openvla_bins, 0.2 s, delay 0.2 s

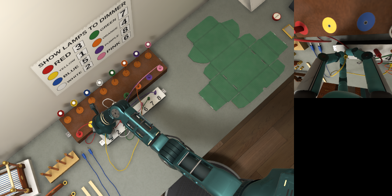R -188 158 1389, -6 47 88, 99 -6 10, 3, tips 0 -4 149, 15 9 152, -7 4 150. Base. Camera 2211, 0 -30 -96

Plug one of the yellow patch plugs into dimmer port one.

128 129 133 128 128 128 60 128 128 128 128 128 128 128 128 128 128 128 128
